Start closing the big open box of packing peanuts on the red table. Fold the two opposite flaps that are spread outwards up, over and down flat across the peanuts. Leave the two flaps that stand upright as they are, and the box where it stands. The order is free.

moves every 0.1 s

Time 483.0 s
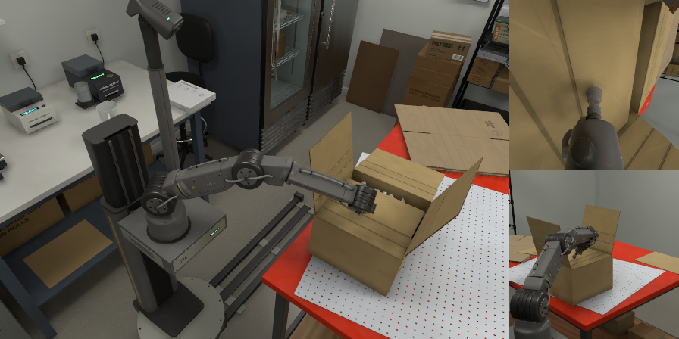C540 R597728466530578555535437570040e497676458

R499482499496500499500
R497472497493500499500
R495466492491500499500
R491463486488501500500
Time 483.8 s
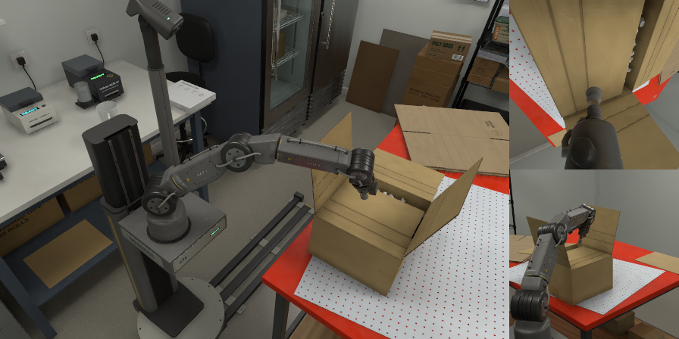C540 R589701454531592526537463585040e489662462

R481471470484504504500
R481472470484505504500
R481473470484505503500
R484478476487504503500
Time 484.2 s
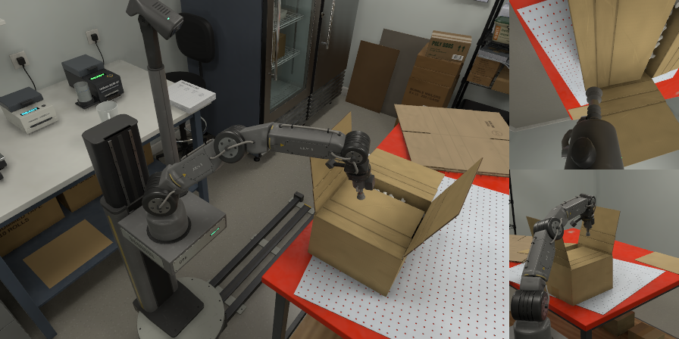C540 R581688440527596501545486589040e485656465

R488484483490503502500
R494492490
hold
hold
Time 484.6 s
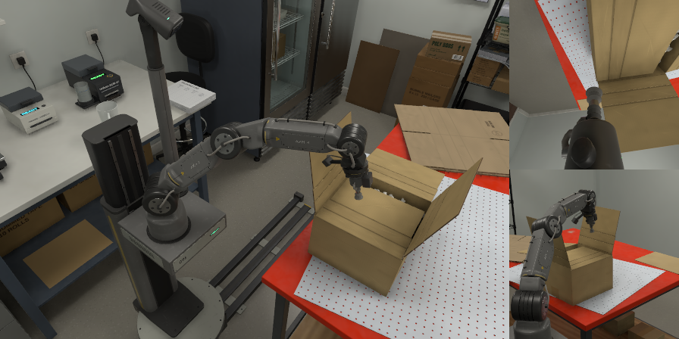C540 R577684435526596492547495588040e483655465

hold
hold
B500503500
R500500500 B500509500
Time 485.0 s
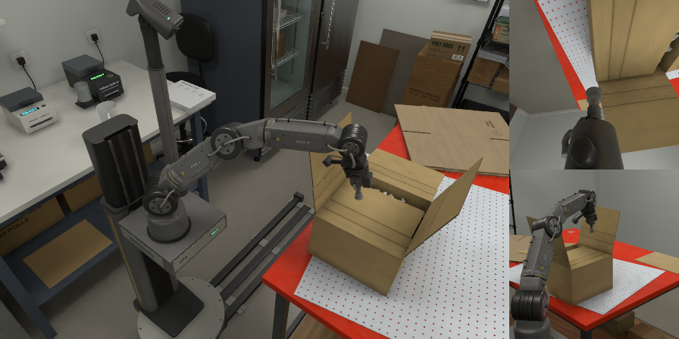C540 R578684436525596492547495588040e484655466

B500517500
B500525500
B500531500
B500537500
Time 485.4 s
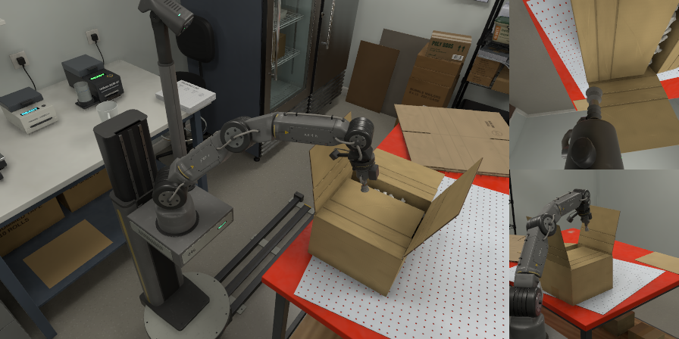C540 R585684445525596492547495588040e490655473

B500543501
B500549501
B500553500
B500557500
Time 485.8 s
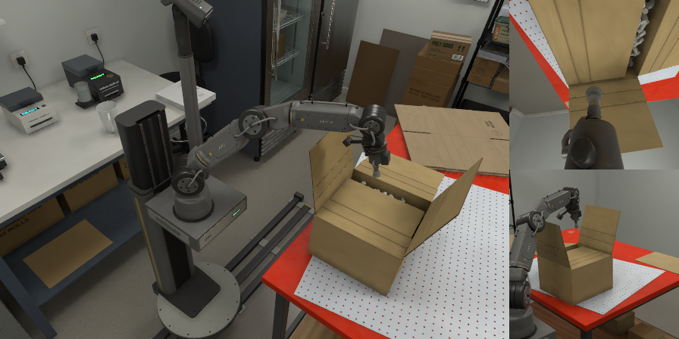C540 R599684463525596492547495588040e503655490

B500561501
B500565501
B501568500
B501569500
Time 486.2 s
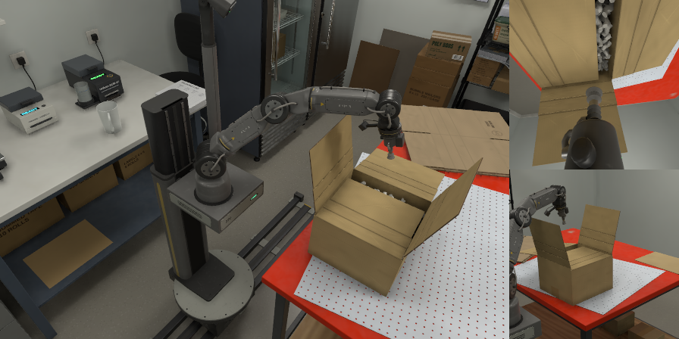C540 R617684486525596492547495588040e521655512

B500570500
B500571501
B500571501
B500569501
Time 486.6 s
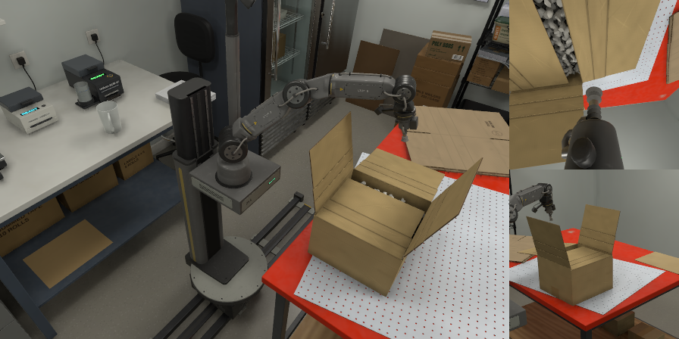C540 R637684511525596492547495588040e540655537

B501568500
B501565500
B500563500
B500559501
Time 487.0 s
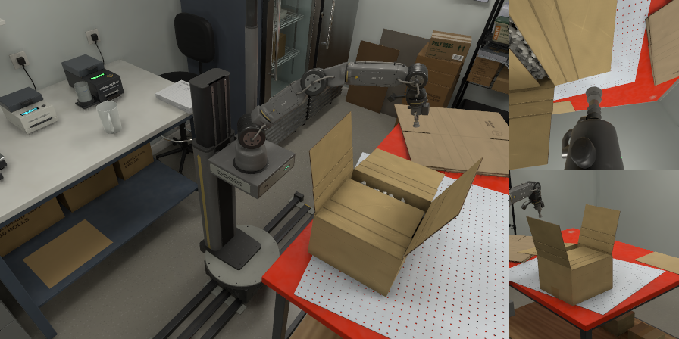C540 R655684533525596492546495588040e559655560

B500555501
B500550500
B501544500
B501538500
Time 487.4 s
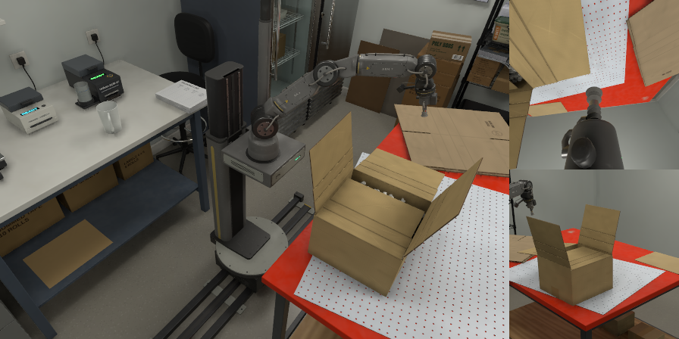C540 R668684550525596492546495588040e573655578

B500533500
B500527500
B500520501
B500512500
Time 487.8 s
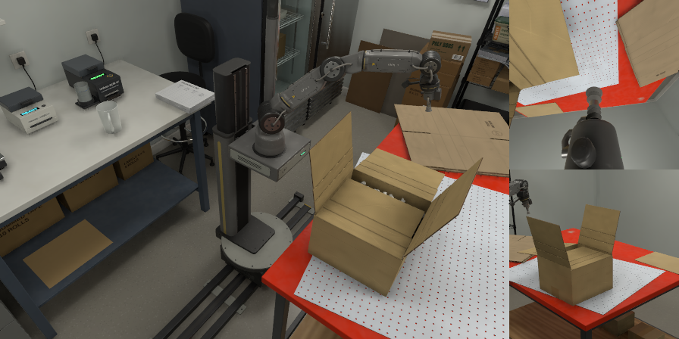C540 R675684559525596492546495589040e580655588

B500505500
hold
hold
hold
hold
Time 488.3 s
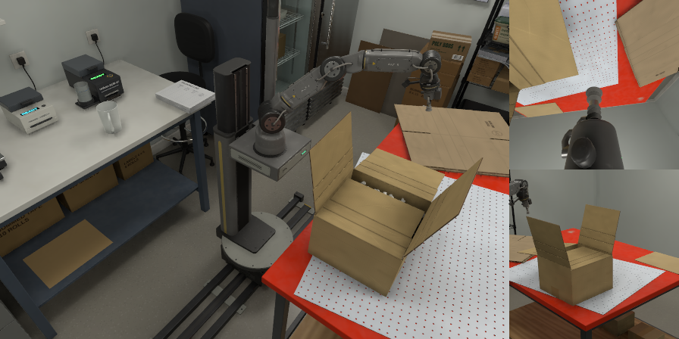C540 R675684559525596492546495589040e581655588

R502511500496501503500
R503523500492503507500
R504533500489504509500
R504538500487504510500
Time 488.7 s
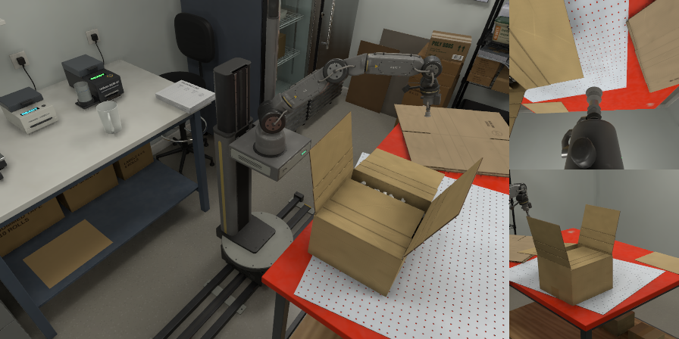C540 R676693559517597481549508587040e585659591

R503540500485504511500
R503541500485503512500
R501540500484503511500
R499540500484504510500
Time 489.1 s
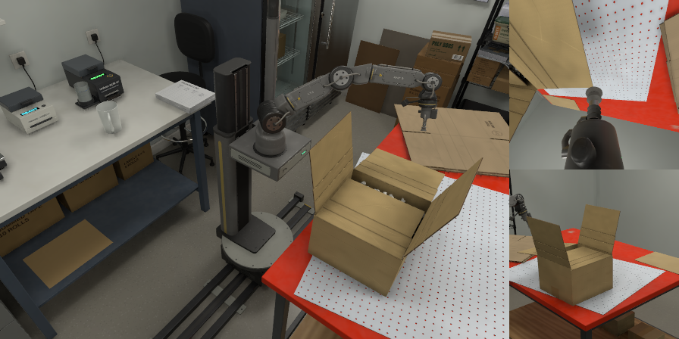C540 R677711559499591459550536579040e592670597

R497540500484503510500
R497540499484503511500
R496539499484502510500
R494539498484502510500
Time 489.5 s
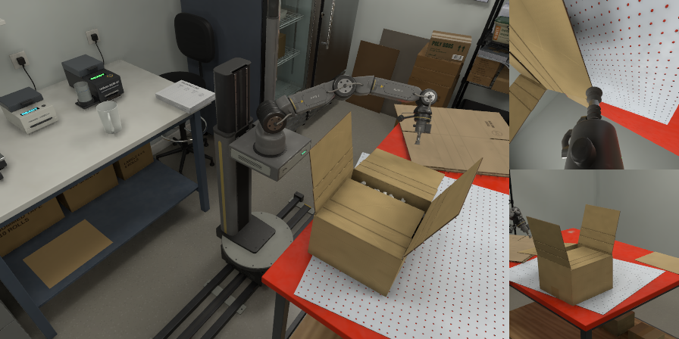C540 R676728559483577439545561565040e598684603

R492537498484502510500
R491536496484502510500
R489534493484502509500
R487530490484502509500
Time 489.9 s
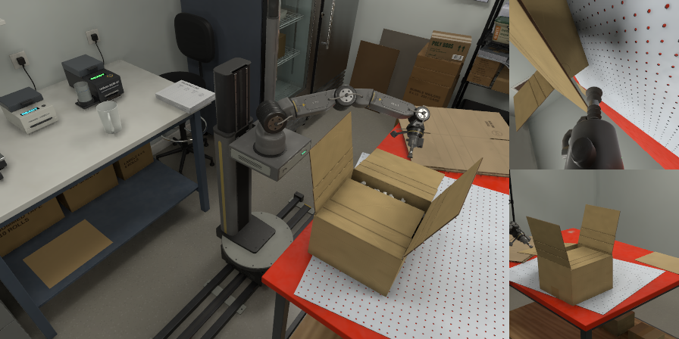C540 R672744557471557423537581546040e601699607

R485526486484502510500
R485521484483502509500
R484516482484502509500
R484511480484503509500
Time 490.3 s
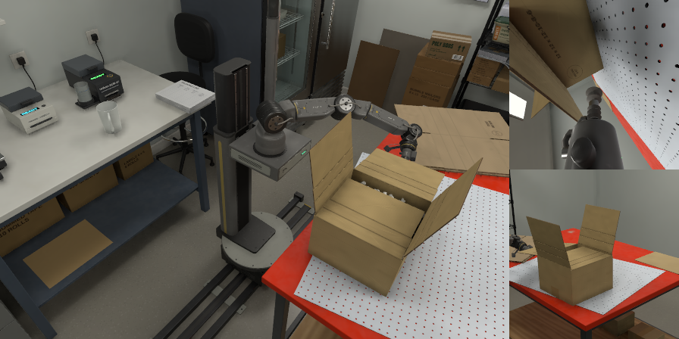C540 R665754550462531413525594523040e602712608

R484503478484504509500e500526497
R485496479484504509500e499521497
R489489483487503508500
R493487486491502505500
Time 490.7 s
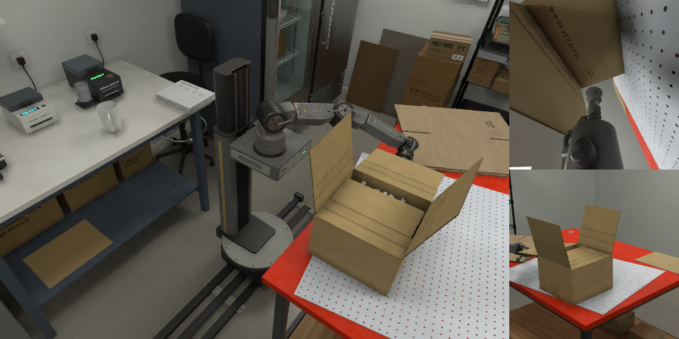C540 R659753541455506411513599500040e602720606

R496491492495501503500
R499497498498501501500
hold
hold
